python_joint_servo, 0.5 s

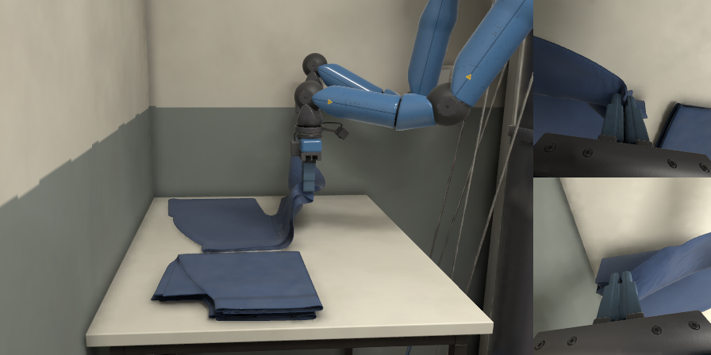R joints 27 2 116 2 -113 -19, 409 -375 212, 9 -1 -100, 13 99 0, 4. L joints -32 23 75 0 -98 25, 497 -47 145, 0 0 -100, 13 99 0, 7. Torso joints 816. Base. Camera 866 1216 466, -20 -95 -22, -98 20 1
right.servo_j([0.471, 0.034, 2.023, 0.035, -1.974, -0.329])
right.gripper.move(0.004)
left.servo_j([-0.562, 0.398, 1.314, -0.001, -1.717, 0.434])
left.gripper.move(0.007)
torso.move(0.816)
base.move(0.000, 0.000, 0.000)

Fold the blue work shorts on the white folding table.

right.servo_j([0.412, 0.225, 1.834, 0.033, -1.942, -0.271])
right.gripper.move(0.002)
left.servo_j([-0.523, 0.544, 1.117, -0.002, -1.665, 0.395])
left.gripper.move(0.005)
